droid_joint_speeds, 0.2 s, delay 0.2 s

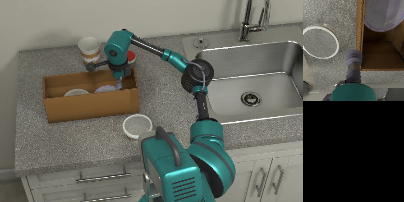R joints 141 53 -96 71 -81 106 -40, 491 -303 166, 2 0 -100, 86 -52 1, 40. Torso joints 392. Camera -336 626 1427, 40 -55 -73, -81 -59 0

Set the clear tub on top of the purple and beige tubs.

[0.00, 0.44, -0.01, 0.99, 0.12, -0.14, 0.56, 0.00, -0.008]
